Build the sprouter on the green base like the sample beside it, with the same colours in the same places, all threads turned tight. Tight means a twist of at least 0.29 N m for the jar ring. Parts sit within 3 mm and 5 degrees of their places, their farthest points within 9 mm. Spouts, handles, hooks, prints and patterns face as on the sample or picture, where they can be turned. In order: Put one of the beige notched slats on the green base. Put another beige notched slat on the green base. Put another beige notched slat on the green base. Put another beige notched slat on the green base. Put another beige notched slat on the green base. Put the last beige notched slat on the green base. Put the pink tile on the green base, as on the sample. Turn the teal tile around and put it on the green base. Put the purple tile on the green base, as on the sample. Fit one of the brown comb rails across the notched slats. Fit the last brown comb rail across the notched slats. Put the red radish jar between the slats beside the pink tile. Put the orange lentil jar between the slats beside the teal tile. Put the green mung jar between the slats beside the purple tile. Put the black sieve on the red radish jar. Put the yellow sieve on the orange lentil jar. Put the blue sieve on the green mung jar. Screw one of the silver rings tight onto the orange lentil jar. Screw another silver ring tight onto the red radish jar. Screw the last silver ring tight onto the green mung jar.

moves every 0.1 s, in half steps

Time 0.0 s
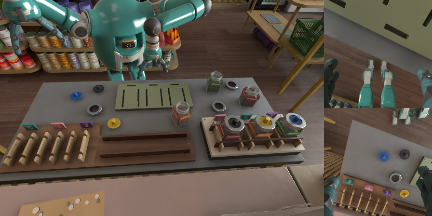C551 R401587384501600499590500544126t500425646i512574647m488574647e356556438 L495644420501600500410501456126t500575645i512426647m488426647e552580468

hold
L500490500
L500476500
L500456500
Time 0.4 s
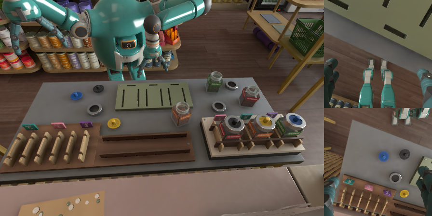C551 R401587384501600499590500544126t500425646i512574647m488574647e356556438 L495641421501600501410501456126t500575645i512426647m488426647e552579469

L500442500
L500442502
L500456500
L500474500
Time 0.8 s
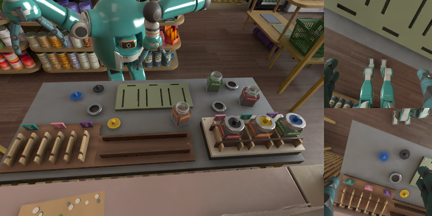C551 R401587384501600499590500544126t500425646i512574647m488574647e356556438 L495630420501600500410501455126t500575645i512426647m488426647e551574470

L500492500
hold
hold
B501501499
B506504493
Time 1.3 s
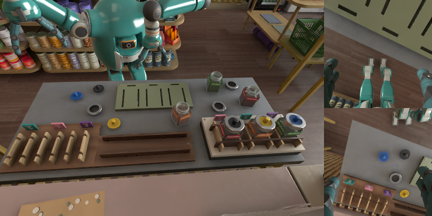C551 R401587384501600499590500544126t500425646i512574647m488574647e356556438 L495629420501600500410501456126t500575645i512426647m488426647e551574470

B516510484
B528517473
B538522463
B546526455
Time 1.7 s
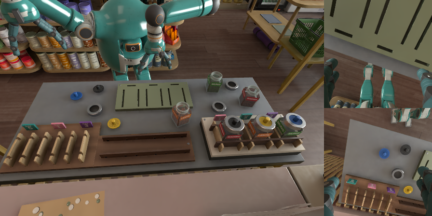C551 R402587380501600499594500535126t500425646i512574647m488574647e361556437 L499629407501600500407501464126t500575645i512426647m488426647e558574455

B551529450
B553531448
B553531447
B550529450
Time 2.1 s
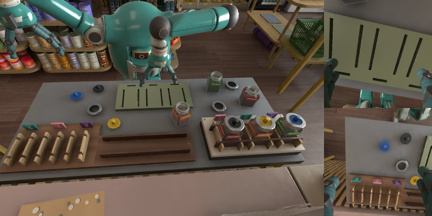C551 R402587372500600499598500520126t500425646i512574647m488574647e371556436 L503629384501600500402501479126t500575645i512426647m488426647e568574422

B545526455
B538522462
B529517471
B519511481
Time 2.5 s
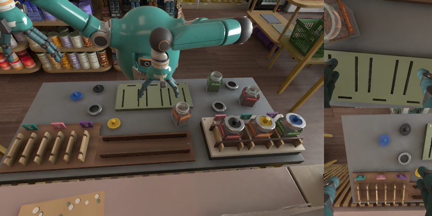C551 R402587366500600499600500509126t500425646i512574647m488574647e378556433 L503630368501600500401501490126t500575645i512426647m488426647e572574396

B508505492
hold
hold
hold
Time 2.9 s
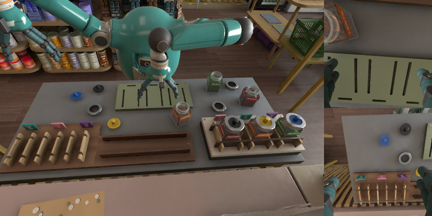C551 R401587367500600499600500509126t500425646i512574647m488574647e379556433 L502629368501600500400501491126t500575645i512426647m488426647e572574393

hold
hold
hold
hold
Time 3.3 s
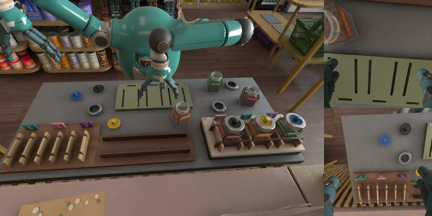C551 R402587367500600499600500509126t500425646i512574647m488574647e379556433 L503629367501600500400501491126t500575645i512426647m488426647e572574393

hold
hold
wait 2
R504502500500498496500
R508506498497494490500
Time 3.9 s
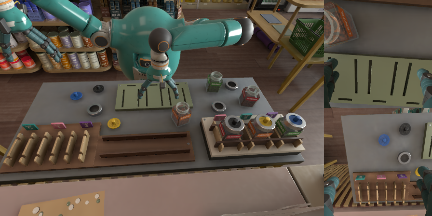C551 R402587367501600499600499509126t500425646i512574647m488574647e379556433 L503629367501600500400501491126t500575645i512426647m488426647e573574393

R512508497497492484500e488508505
R518508497495488480500e486508507
R524510497495486476500e482514507
R530510494492484470500e478518505
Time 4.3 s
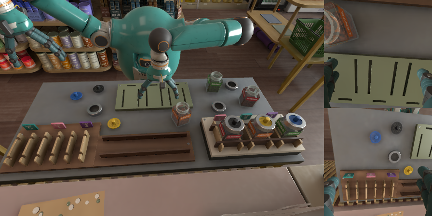C551 R406589366516599497597485518126t500425646i512574647m488574647e376558434 L503629367501600500400501491126t500575645i512426647m488426647e573574393

R534508492492484464500e474524508
R540504494489482459500e472526508
R546502493485480455500e468532508
R550492493483480449500e466536506
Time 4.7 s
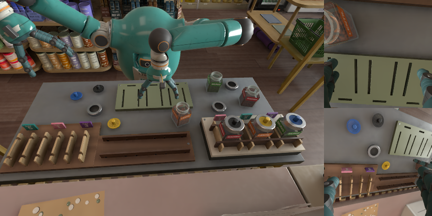C551 R416590365545589493585459533126t500425646i512574647m488574647e370564436 L503629367501600500400501491126t500575645i512426647m488426647e573574393

R552484493483482445500e466542504
R554474491480484441500e466546502
R554464491478486435500e466552500
R547452489478488431500e466556498
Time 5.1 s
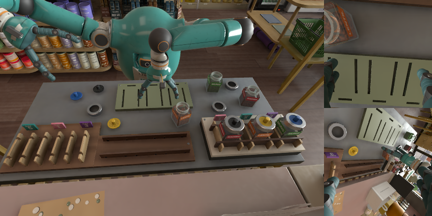C551 R429583363580559490555433550126t500425646i512574647m488574647e363573436 L503629367501600500400501491126t500575645i512426647m488426647e573574393

R541444485480494429500e467562492
R533436480481498427500e469562490
R520436475485504427500e475570486
R508436467489508427500e477576481
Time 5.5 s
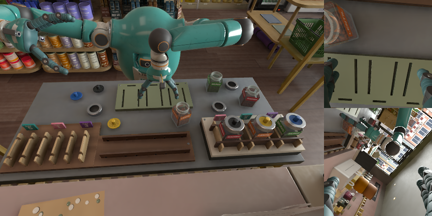C551 R436569359599508487514421560126t500425646i512574647m488574647e357587434 L503630367501600500400501491126t500575645i512426647m488426647e573574393

R502438462495512426500e483576477
R495452450506516428500e490580469
R492470438514518433500e498578462
R502486428521522445500e505570458
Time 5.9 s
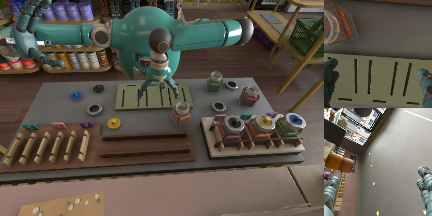C551 R436557348587458476478422558126t500425646i512574647m488574647e354603428 L503630367501600500400501491126t500575645i512426647m488426647e573574393

R517508423528526460500e511562455
R537526426527526482500e515540457
R556542432526528504500e519516457
R565546444521528521500e518498463
